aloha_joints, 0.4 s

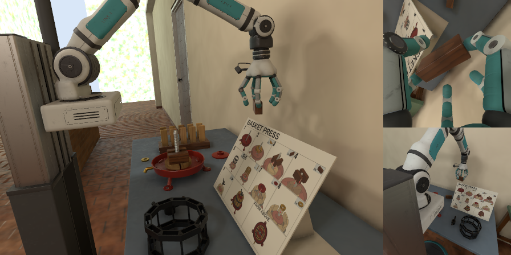R joints 6 38 82 0 59 15, 680 -68 324, 1 -1 -100, 93 -37 1, 85, tips 0 -53 147, 48 -15 147, 29 39 146, -29 40 147, -49 -15 147. Torso joints 785. Base. Camera 257 -853 470, 19 95 -26, 97 -21 -7
[0.109, 0.668, 1.427, -0.004, 1.037, 0.267, 0.54, 0.000, -0.053, 0.147, 0.048, -0.015, 0.147, 0.029, 0.039, 0.146, -0.029, 0.040, 0.147, -0.049, -0.015, 0.147, 0.785, 0.000, 0.000, 0.000]

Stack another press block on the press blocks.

[0.034, 0.362, 1.739, -0.008, 1.040, 0.245, 0.54, 0.000, -0.053, 0.147, 0.034, -0.014, 0.144, 0.029, 0.039, 0.147, -0.029, 0.040, 0.147, -0.034, -0.014, 0.144, 0.785, 0.000, 0.000, 0.000]
